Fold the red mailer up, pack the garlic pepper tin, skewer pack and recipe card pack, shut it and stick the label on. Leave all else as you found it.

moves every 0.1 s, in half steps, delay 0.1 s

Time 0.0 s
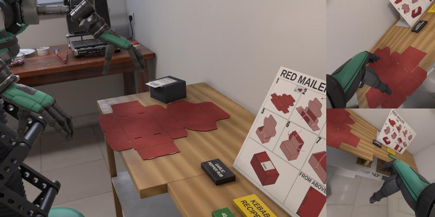C521 R423589447499600500600501502096t515488623i521606624m504606625r487607622l472604602e340482453 L461580546500600500400500496096t515512623i521394624m504394625r487393622l472396602e417537628

hold
B501496503
B505486511
B511473522
B516460533
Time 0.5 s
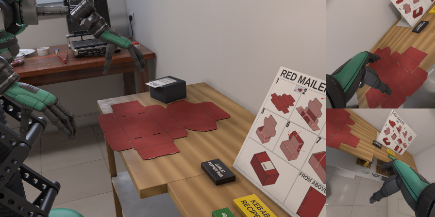C521 R428588445500600499600500505096t515488623i521606624m504606625r487607622l472604602e345482448 L463579546501600500400501493096t515512623i521394624m504394625r487393622l472396602e417537626

B520450541
B523444546
B525442548
B524443548
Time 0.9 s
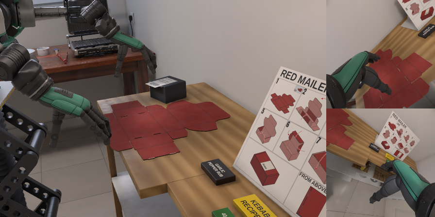C521 R453589434499600500598501518096t515488623i521606624m504606625r487607622l472604602e370482428 L475580538500600500402500481096t515512623i521394624m504394625r487393622l472396602e419537613

B522448544
B518456537
L497498504 B514467527
B508480517
